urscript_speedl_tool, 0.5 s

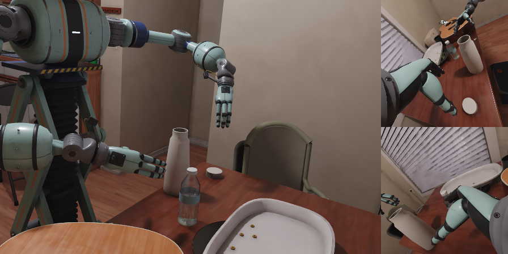R -97 386 915, 46 41 79, 86 0 -51, 96, tips 15 -12 123, 21 102 125, 4 107 126, -13 107 122. L 141 328 1238, 1 100 -1, 3 1 100, 95, tips 15 8 124, 21 -102 125, 4 -102 125, -13 -102 122. Camera 1306, 2 28 96, 100 -9 0

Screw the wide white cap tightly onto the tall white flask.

speedl(in_tool([0.049, -0.061, 0.047, -0.01, 0.11, -0.01]), a=5) # right
rq_move(0) # right
set_thumb([0.000, 0.000, 0.000]) # right
set_index([0.000, 0.000, 0.000]) # right
set_middle([0.000, 0.000, 0.000]) # right
set_ring([0.000, 0.000, 0.000]) # right
speedl(in_tool([-0.011, 0.051, 0.188, -0.01, 0.01, -0.39]), a=5) # left
rq_move(4) # left
set_thumb([0.000, 0.000, 0.000]) # left
set_index([0.000, 0.000, 0.000]) # left
set_middle([0.000, 0.000, 0.000]) # left
set_ring([0.000, 0.000, 0.000]) # left
